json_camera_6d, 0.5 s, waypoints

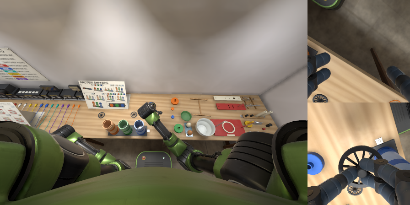R -21 101 809, 0 50 86, -33 82 -48, 2, tips 0 -9 144, 12 10 146, -12 9 146. L -520 303 698, 0 50 86, -88 42 -24, 76, tips 0 47 146, 12 -46 147, -12 -46 147. Base. Camera 968, 0 -51 -86
{"right": {"position": [-0.021, 0.101, 0.809], "rotation": [0.945, 0.285, -0.163, -0.328, 0.816, -0.475], "gripper": 0.002, "thumb": [0.000, -0.009, 0.144], "index": [0.012, 0.010, 0.146], "middle": [-0.012, 0.009, 0.146]}, "left": {"position": [-0.520, 0.303, 0.698], "rotation": [0.481, 0.756, -0.443, -0.877, 0.416, -0.241], "gripper": 0.076, "thumb": [0.000, 0.047, 0.146], "index": [0.012, -0.046, 0.147], "middle": [-0.012, -0.046, 0.147]}, "base": [0.000, 0.000, 0.000]}

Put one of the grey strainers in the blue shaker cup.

{"right": {"position": [-0.113, 0.146, 0.767], "rotation": [0.953, 0.261, -0.157, -0.304, 0.818, -0.488], "gripper": 0.000, "thumb": [0.000, -0.001, 0.141], "index": [0.012, 0.003, 0.143], "middle": [-0.012, 0.003, 0.143]}, "left": {"position": [-0.521, 0.303, 0.698], "rotation": [0.481, 0.757, -0.442, -0.877, 0.416, -0.242], "gripper": 0.076, "thumb": [0.000, 0.047, 0.146], "index": [0.012, -0.046, 0.147], "middle": [-0.012, -0.047, 0.147]}, "base": [0.000, 0.000, 0.000]}
